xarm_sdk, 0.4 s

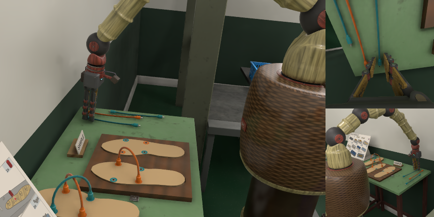R 754 -162 26, 10 -2 -99, 18 98 0, 26. Camera 537 1000 589, -5 -91 -41, -100 1 9
arm.set_servo_cartesian([753.8, -161.8, 26.1, -180.0, 5.8, 169.9])
arm.set_gripper_position(166)

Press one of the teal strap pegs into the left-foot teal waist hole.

arm.set_servo_cartesian([753.0, -162.4, 21.0, -180.0, 6.0, 169.9])
